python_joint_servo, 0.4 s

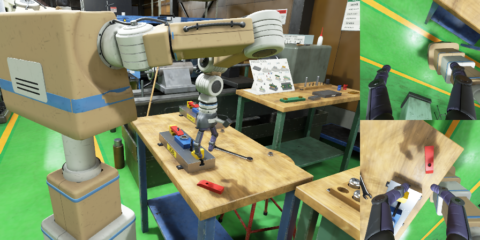R joints 105 57 -127 132 -66 -10 -15, 268 -340 116, 1 0 -100, -100 8 -1, 46, tips 0 -31 146, 0 31 147. L joints 133 59 -129 118 -79 17 -127, 325 399 241, 0 0 -100, 0 -100 0, 126, tips 0 75 146, 0 -74 147. Torso joints 610. Base. Camera -418 -716 520, 76 54 -35, 58 -81 1
right.servo_j([1.840, 0.991, -2.209, 2.300, -1.154, -0.168, -0.262])
right.gripper.move(0.046)
right.move_thumb(0.000, -0.031, 0.146)
right.move_index(0.000, 0.031, 0.147)
left.servo_j([2.313, 1.035, -2.260, 2.059, -1.377, 0.296, -2.214])
left.gripper.move(0.126)
left.move_thumb(0.000, 0.075, 0.146)
left.move_index(0.000, -0.074, 0.147)
torso.move(0.610)
base.move(0.000, 0.000, 0.000)

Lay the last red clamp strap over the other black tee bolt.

right.servo_j([1.615, 1.205, -2.175, 2.224, -1.091, -0.326, -0.672])
right.move_index(0.000, 0.032, 0.147)
left.servo_j([2.311, 1.031, -2.258, 2.054, -1.378, 0.297, -2.216])
